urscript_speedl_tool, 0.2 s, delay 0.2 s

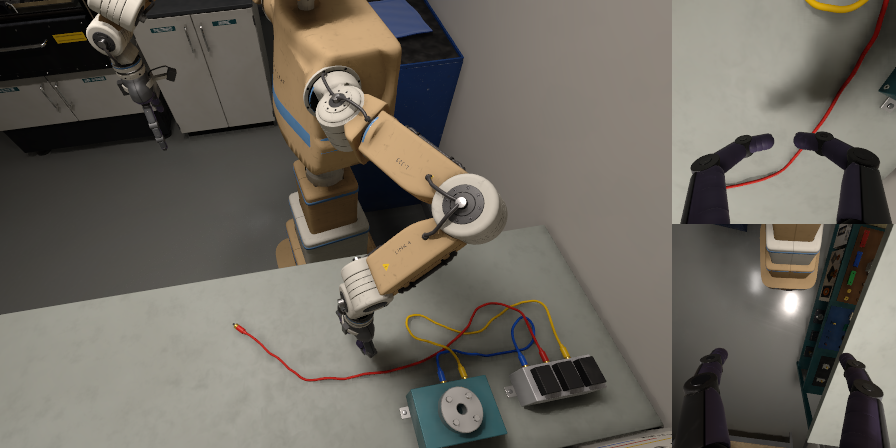R -457 611 717, 0 100 0, 32 0 -95, 126, tips 0 -74 146, 0 74 147. L 22 858 252, -4 100 -3, 59 0 -80, 19, tips 0 18 130, 0 -18 131. Base. Camera 941, -2 83 56, 100 3 0

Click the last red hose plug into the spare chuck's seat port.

speedl(in_tool([0.000, 0.000, 0.000, 0.00, 0.00, 0.00]), a=5) # right
rq_move(0) # right
set_thumb([0.000, 0.000, 0.000]) # right
set_index([0.000, 0.000, 0.000]) # right
speedl(in_tool([-0.221, -0.133, 0.009, 0.07, -0.02, 1.05]), a=5) # left
rq_move(216) # left
set_thumb([0.000, 0.000, 0.000]) # left
set_index([0.000, 0.000, 0.000]) # left
set_base([0.000, 0.000, 0.00])
